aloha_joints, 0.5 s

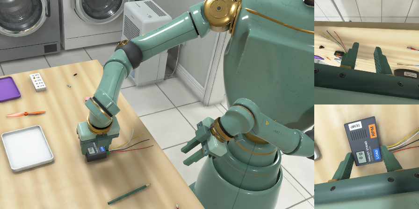R joints 46 51 -35 84 104 -139 22, 466 -461 836, -18 -19 -97, -70 71 0, 59. L joints 38 -13 -53 93 56 -103 35, 407 -194 874, 19 -54 -82, 88 46 -11, 34. Torso joints 298. Camera 1184 -90 1658, -76 -21 -62, -35 93 12
[0.667, -0.227, -0.932, 1.626, 0.972, -1.790, 0.614, 0.31, 0.802, 0.897, -0.603, 1.463, 1.820, -2.418, 0.388, 0.54, 0.298]

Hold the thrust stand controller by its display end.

[0.724, -0.223, -0.990, 1.478, 0.962, -1.486, 0.309, 0.31, 0.872, 0.903, -0.776, 1.576, 2.017, -2.429, 0.917, 0.42, 0.299]
